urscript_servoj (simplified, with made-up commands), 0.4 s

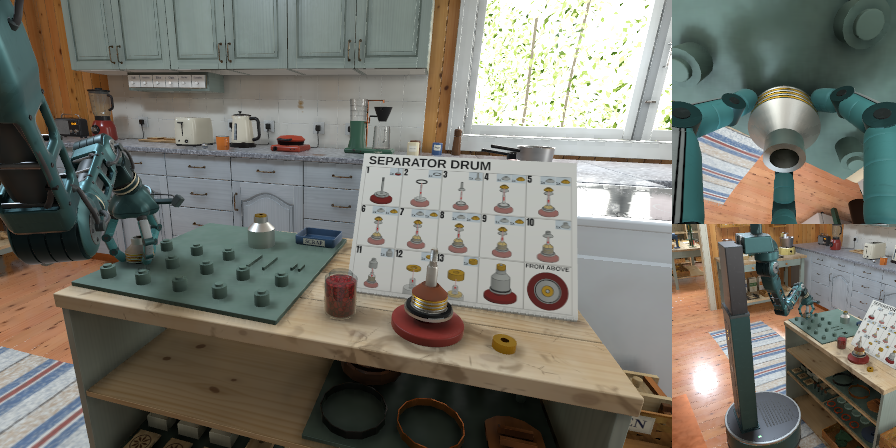R joints -42 23 91 -20 -79 -150, 455 289 30, 0 0 -100, -99 -17 0, 52, tips 0 -34 152, 30 17 153, -30 17 153. Torso joints 628. Base. Camera -102 -421 340, 89 37 -28, 39 -92 3
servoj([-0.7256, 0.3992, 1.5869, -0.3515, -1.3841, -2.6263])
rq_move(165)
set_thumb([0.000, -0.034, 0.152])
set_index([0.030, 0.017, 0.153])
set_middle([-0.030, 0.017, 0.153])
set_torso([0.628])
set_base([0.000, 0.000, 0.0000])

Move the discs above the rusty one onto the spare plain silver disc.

servoj([-0.7256, 0.3990, 1.5880, -0.3517, -1.3845, -2.6266])
rq_move(159)
set_thumb([0.000, -0.035, 0.152])
set_index([0.031, 0.018, 0.152])
set_middle([-0.031, 0.018, 0.153])
